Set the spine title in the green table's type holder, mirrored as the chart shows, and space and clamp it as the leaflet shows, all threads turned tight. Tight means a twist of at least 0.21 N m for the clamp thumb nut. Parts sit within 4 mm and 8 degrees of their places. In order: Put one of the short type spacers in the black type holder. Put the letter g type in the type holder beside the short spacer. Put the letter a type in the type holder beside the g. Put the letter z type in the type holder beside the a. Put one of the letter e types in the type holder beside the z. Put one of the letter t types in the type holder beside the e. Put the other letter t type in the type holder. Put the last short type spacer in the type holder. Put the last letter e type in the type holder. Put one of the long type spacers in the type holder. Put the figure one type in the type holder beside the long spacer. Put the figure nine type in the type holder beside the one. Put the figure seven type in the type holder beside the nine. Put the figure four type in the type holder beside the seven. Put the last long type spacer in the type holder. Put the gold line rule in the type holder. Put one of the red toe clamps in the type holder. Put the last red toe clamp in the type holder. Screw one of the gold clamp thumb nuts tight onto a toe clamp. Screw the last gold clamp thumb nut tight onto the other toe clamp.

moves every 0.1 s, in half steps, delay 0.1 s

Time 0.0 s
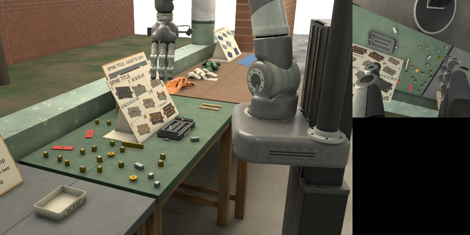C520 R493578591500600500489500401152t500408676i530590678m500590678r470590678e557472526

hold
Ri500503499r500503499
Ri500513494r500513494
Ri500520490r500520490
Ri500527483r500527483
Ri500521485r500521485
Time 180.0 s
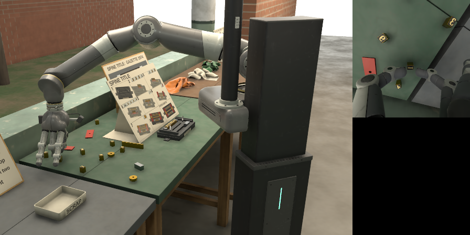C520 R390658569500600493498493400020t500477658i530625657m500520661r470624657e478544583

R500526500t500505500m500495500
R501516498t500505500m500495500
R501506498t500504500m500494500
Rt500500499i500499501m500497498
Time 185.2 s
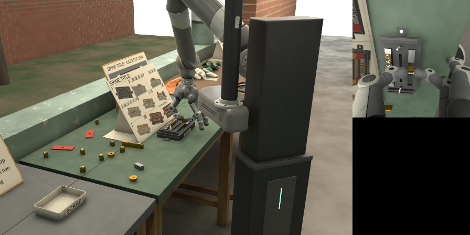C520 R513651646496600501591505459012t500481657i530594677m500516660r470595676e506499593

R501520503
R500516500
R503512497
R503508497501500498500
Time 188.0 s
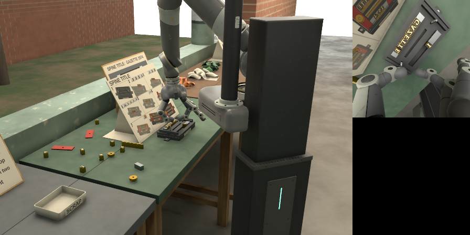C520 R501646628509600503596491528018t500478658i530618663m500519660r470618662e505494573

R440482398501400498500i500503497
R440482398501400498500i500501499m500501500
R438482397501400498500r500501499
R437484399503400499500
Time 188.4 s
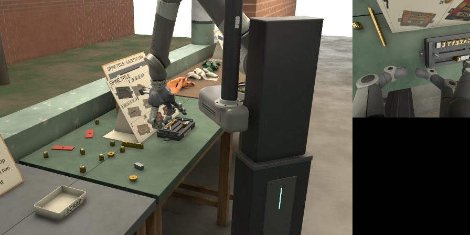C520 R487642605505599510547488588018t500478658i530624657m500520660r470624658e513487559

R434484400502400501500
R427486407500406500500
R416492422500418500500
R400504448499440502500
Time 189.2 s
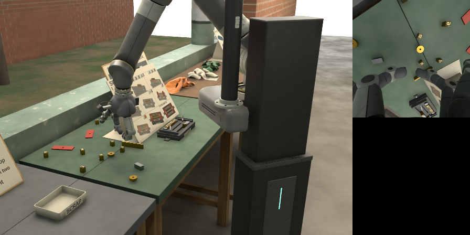C520 R448642576493599512444486581019t500478658i530625657m500520660r470625657e508493551

R383534524
R390532522e439576511
R402530521499502502500e448572510
R422526519e459560515
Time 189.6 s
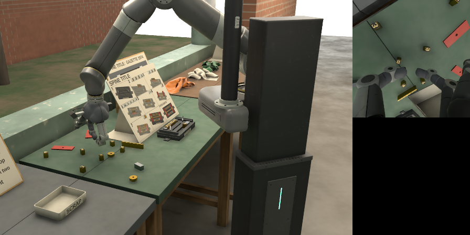C520 R422649580493599512443486581019t500478658i530625657m500520660r470625657e493509553

R447522516e472544514
R470520515e483530510
R486518512e491518507
R496514509e495510507
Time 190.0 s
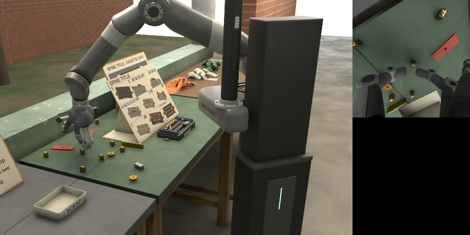C520 R409654583493599512443486581019t500478658i530625657m500520660r470625657e486520556

R499506506499500502500e498502504
hold
hold
hold
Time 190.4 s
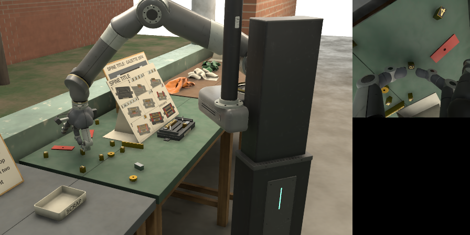C520 R408656584492599511443486581019t500478658i530625657m500520660r470625657e485522557

hold
R499512502
R497524503500498500500
R496530505t500502499i500498502m500497499r500498502
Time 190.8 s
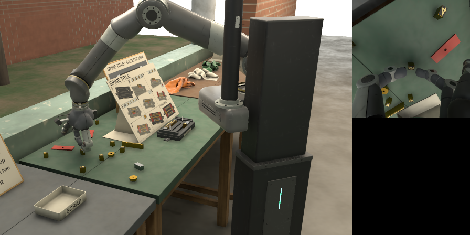C520 R408658585492599511443486581019t500478658i530625657m500520660r470625657e485522557

R498526504t500503500i500501500m500497500r500501500
R501516503t500505500m500495500
R500506500
R500502500t500499500i500499500m500499500r500499501
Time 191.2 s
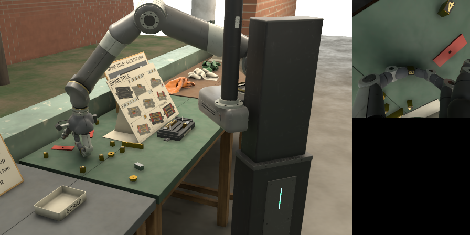C520 R408662585492599511442486581014t500481658i530625657m500517660r470625657e483526558

Rt500501498i500498502m500495497r500498502
Rt500504497i500494505m500491495r500494505
Rt500505497i500493506m500490495r500490508
R501498498t500506498i500491507
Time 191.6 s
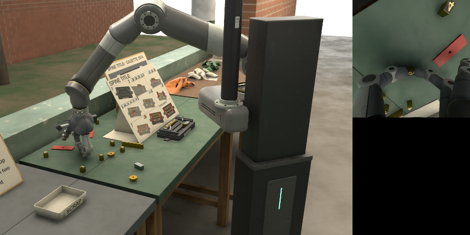C520 R408663585492599511442486581012t500481657i530619662m500516659r470620661e483526558

R500482500i500492506r500492506
R503464499i500494504r500492505
R514448497i500495503r500492505
R531442494i500495503r500492505
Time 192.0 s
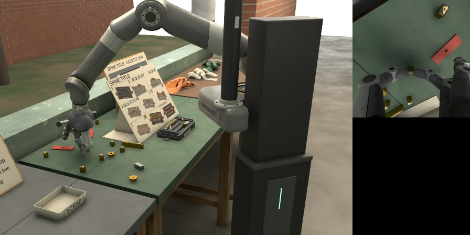C520 R408657585492599511442486581012t500481657i530609669m500516659r470609669e484524557

R566450487i500494503r500492505
R597464481i500494503r500493504
R612470477i500494503
R614468477501504498500i500494503
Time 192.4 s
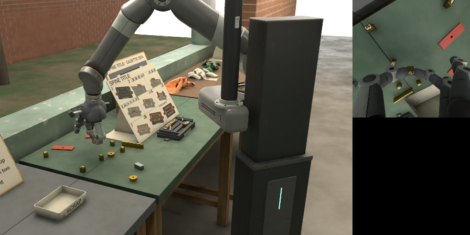C520 R425647582491599511442486580012t500481657i530602673m500516659r470600674e493508555

R614468477499510497500i500494503r500498501
R614468477499518497500
R614468484499528497500
R613470496497542497500
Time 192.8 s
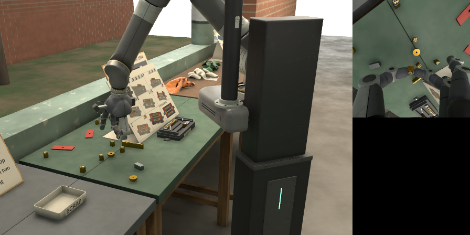C520 R450640577492599512451486586012t500481657i530596676m500516659r470599675e508493551

R606482528495562496500
R598496560495582496500
R584508582494594498500
R573514594494596498500
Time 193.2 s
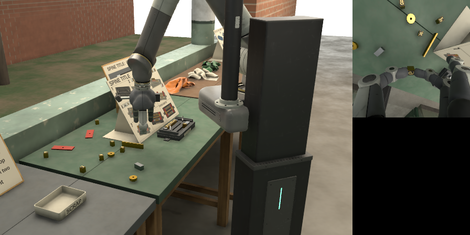C520 R473637585499599510501490599012t500481657i530596676m500516659r470598675e519485551

R566516600494598499500
R562518603495598502500e473516547
R567518603497598503500
R566516600498596504500
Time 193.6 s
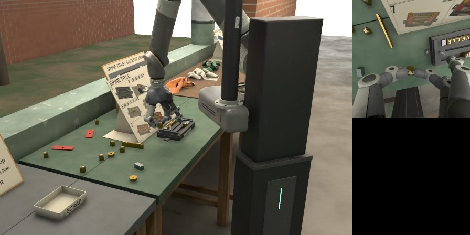C520 R488641607504600504570495572012t500481657i530596676m500516659r470598675e515487561

R565516602498596504500
R563518601498596506500
R560516593500588504500
R555514580503578503500
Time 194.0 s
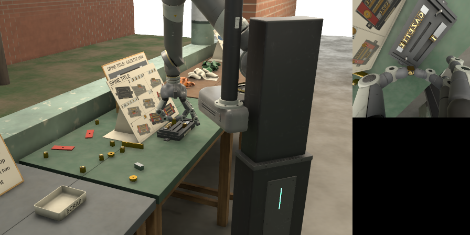C520 R502645629501600499600499505012t500481657i530596676m500516659r470598675e509491576

R540514559503560503500
R527514542501540503500
R519514528502524501500
R511514516502514501500
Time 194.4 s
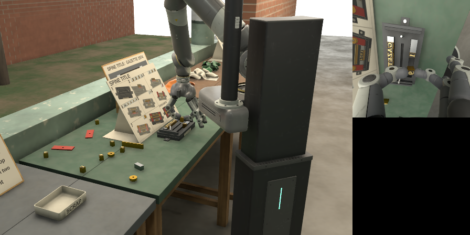C520 R510648642499600500593501464012t500481657i530596676m500516659r470598675e506497586

R504514506502508501500
R501512503
R502508501
hold
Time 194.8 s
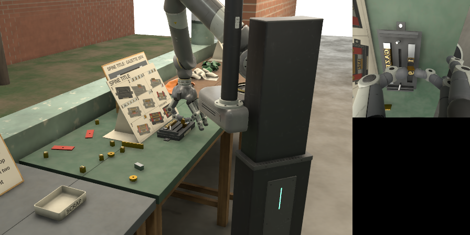C520 R511651643499600501591501459012t500481657i530596676m500516659r470598675e504499589

hold
hold
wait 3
R499508502498500499500
R497518501
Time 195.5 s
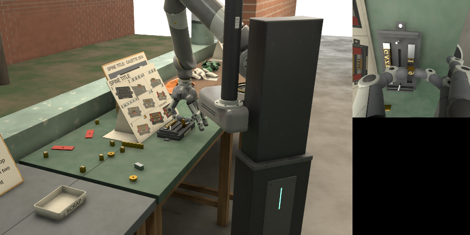C520 R511652643499600501591501459012t500481657i530596676m500516659r470598675e504499590

R497520501
R500516500500498500500
R504510500
R505506498499500497500
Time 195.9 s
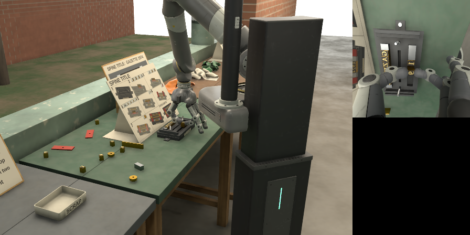C520 R511656643499600500592501460012t500481657i530596676m500516659r470598675e502502592

R500506500496500489500
R496508500493500482500
R498506506494500484500
R503502508497500492500
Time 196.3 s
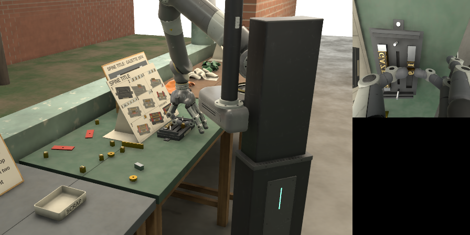C520 R511657643507600497591492460012t500481657i530596676m500516659r470598675e497507589

R504500506499500497500
hold
R501502503
hold
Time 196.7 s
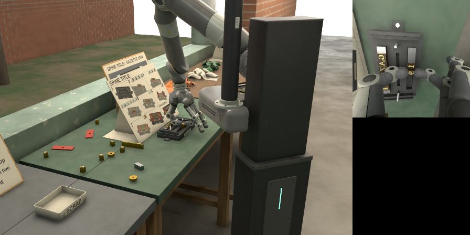C520 R511657644510599495591489460012t500481657i530596676m500516659r470598675e495510588

Rt500504497i500499500m500493497r500499500
Rt500501499m500498499
Rt500499500i500501500m500501500r500501500
Rt500498500i500501500m500502500r500501500
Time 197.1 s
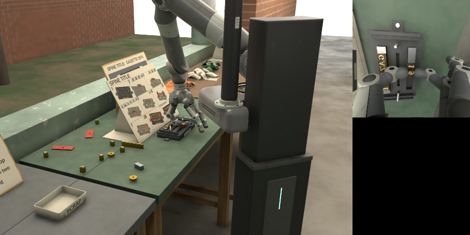C520 R511657644510599496591489460012t500481657i530595676m500517659r470597675e495510588

hold
R501500503
R499496502
R499486502t500498501
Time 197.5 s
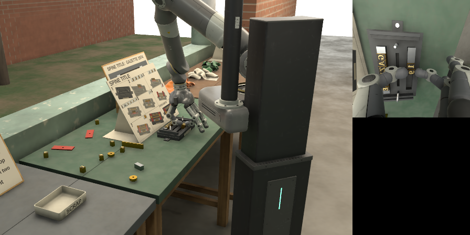C520 R512657644510599496591489460015t500480657i530596676m500519660r470598675e495509589

R501474503
R500460500i500508496r500507496
R500450500i500516491r500514491
R500450500i500516490r500516490
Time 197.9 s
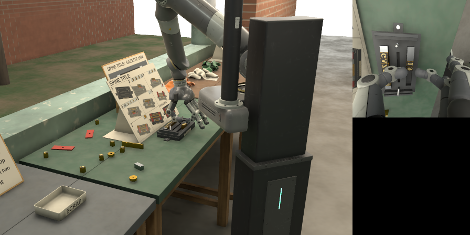C520 R512652644510599496591489460017t500479658i530598675m500519660r470600675e497506586

R500460500i500515490r500515489
R500478500i500513490r500513490
Ri500510492
Rr500505496
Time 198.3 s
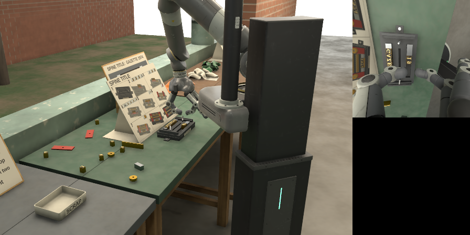C520 R511643644510599496591489460017t500479658i530619662m500519660r470619662e501501581

Ri500505496r500502498
Ri500503497 B501500500
Rr500501499 B509500500
B521500500
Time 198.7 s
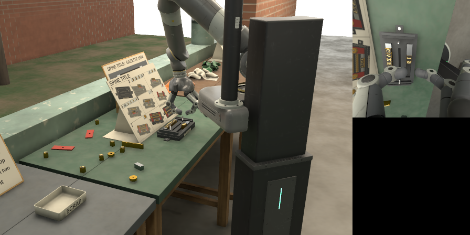C520 R511643644511599495591488460017t500479658i530624658m500519660r470624658e500501582

B527500502
B522500503
hold
R502496494
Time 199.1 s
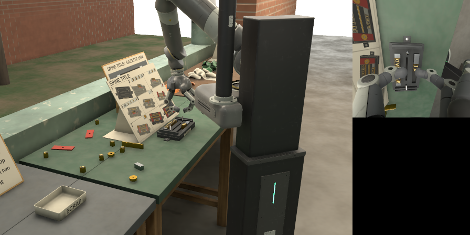C520 R508644654511599495591488460017t500479658i530625657m500519660r470625657e497501591

hold
hold
hold
hold
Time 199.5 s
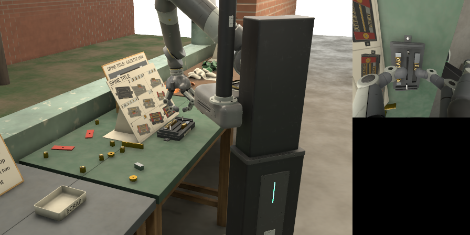C520 R508643653511599495591488460017t500479658i530625657m500519660r470625657e497501590

hold
hold
hold
hold
